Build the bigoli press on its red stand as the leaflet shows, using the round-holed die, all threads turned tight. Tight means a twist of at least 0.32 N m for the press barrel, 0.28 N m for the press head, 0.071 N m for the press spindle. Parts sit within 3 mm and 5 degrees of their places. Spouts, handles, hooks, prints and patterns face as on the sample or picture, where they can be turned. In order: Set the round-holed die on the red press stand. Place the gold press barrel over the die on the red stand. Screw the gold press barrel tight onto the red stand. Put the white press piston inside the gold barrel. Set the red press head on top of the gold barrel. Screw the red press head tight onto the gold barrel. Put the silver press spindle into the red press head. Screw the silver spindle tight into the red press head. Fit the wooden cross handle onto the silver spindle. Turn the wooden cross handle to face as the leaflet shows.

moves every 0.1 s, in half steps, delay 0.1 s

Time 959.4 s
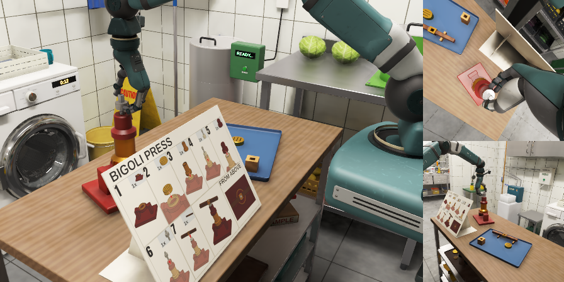C526 R448588485450580534566560455035t515523624i521573626m503574625e536509451

hold
Ri500498500
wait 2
Rt500505500i500495500m500495500
R500502500
Rt500505500i500495500m500495500
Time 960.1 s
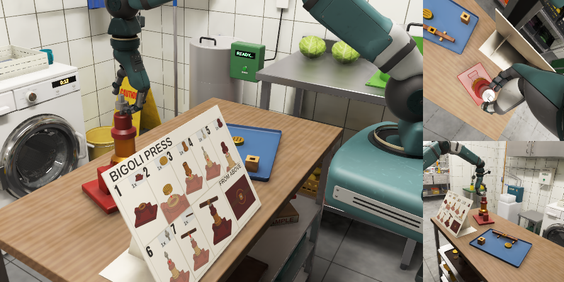C526 R448588485450580534566560455037t515520624i521573625m504573625e536508451

R500502500500504500500t500504500i500495500m500495500
R499500497500528500500t500504500i500495500m500495500
R496502494499558502500t500501500i500499500m501500500
R490502492500586504500t501508498i500496499m500498499
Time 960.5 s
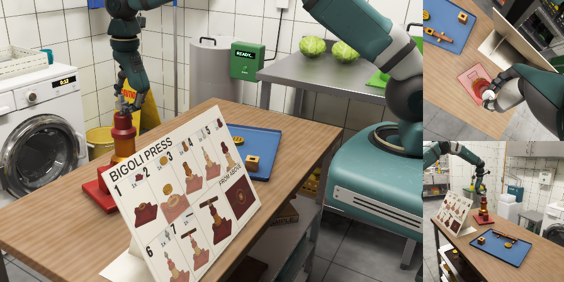C526 R449589485453580538562560450027t515525625i521567626m504568626e535509450

R488502493500606504500t501515496i499492497m500496498
R485502494498614506500t502520494i499488496m500493498
R484500498498616506500t502518495
R482500502498616506500t502519495i499488497m501492498
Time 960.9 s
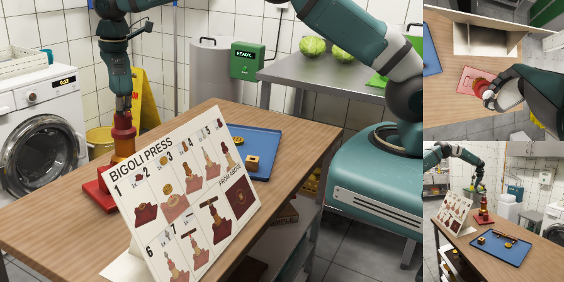C526 R447589484488579560512561422025t515527624i521566625m504568625e531514450

R483500504498616506500
R486500509495616507500
R489500513495616507500
R492500514494616504500
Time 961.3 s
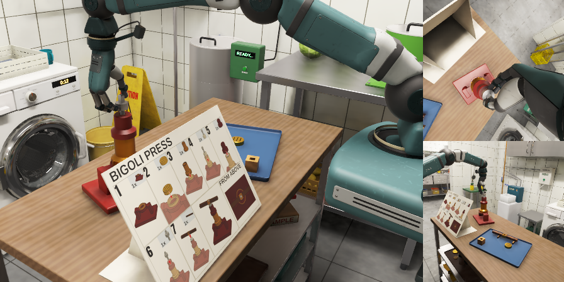C526 R446589484533581548447558439024t515528624i521566625m504568626e526524453

R495502517494616504500
R498502516494616504500
R502502518492616503500
R504502517493616502500t501516495i500488496m500491497
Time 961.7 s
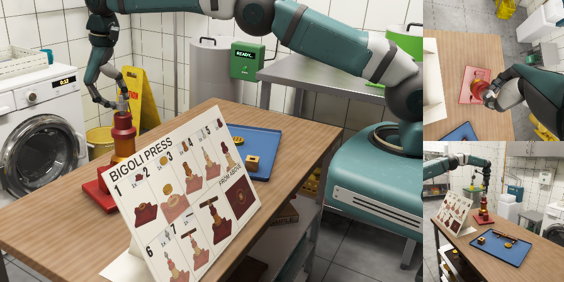C526 R445589485554584505416554498023t515529624i521566625m504568626e525530457

R507502516491616501500
R511502515491616501500
R515502512492616499500
R516502508492616499500
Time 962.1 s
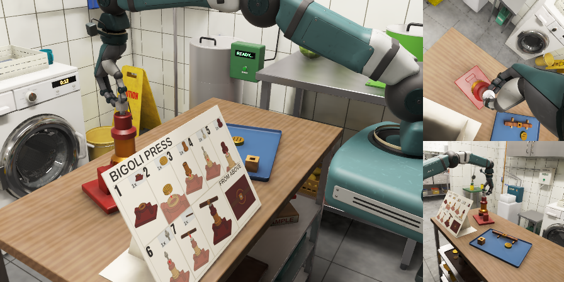C526 R445589487536584459441555559023t515528624i521564625m504567625e528525460

R517502505493616497500
R519500501493616497500
R518500498493616495500
R516500493495616496500
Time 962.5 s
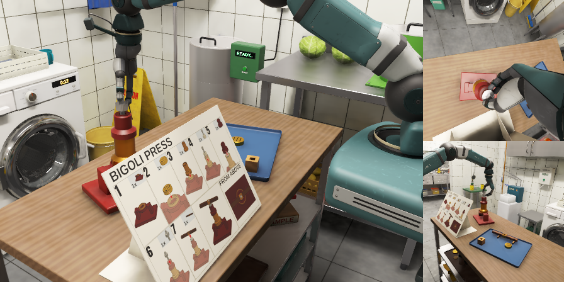C526 R447589488492581441504559581024t516527624i521564625m504567625e534515459

R515500489495616496500t500519494i499490497m501493497
R511500487497612497500
R510500487499602497500t500515496i499493498m500495498
R505500487498580499500t500505499i500497499m500498499
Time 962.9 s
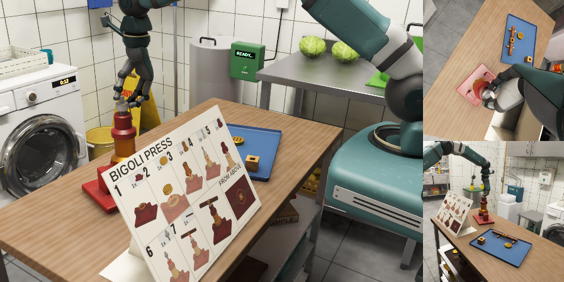C526 R448589487451580464563560548024t516527624i522564625m504567625e537509456

R502500490500554500500t500499500i500501500m500501500
R501500496500528500500t500497500i500503500m500503500
Rt500495499i500505500m500506500
R500500500t500493499i500508500m500506500
